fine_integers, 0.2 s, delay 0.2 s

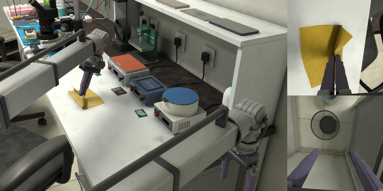R 785 42 761, 0 0 -100, 0 100 0, 80. L 564 715 782, -41 -7 -91, -90 -13 41, 2. Camera 266 -391 1397, 41 77 -49, 89 -46 1
78521,4225,76132,-8,-31412,20,8000,56366,71544,78164,21112,-18271,-3850,212

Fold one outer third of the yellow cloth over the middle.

78524,4197,76113,-10,-31419,2,8000,56000,71502,78054,21236,-18452,-4040,1312
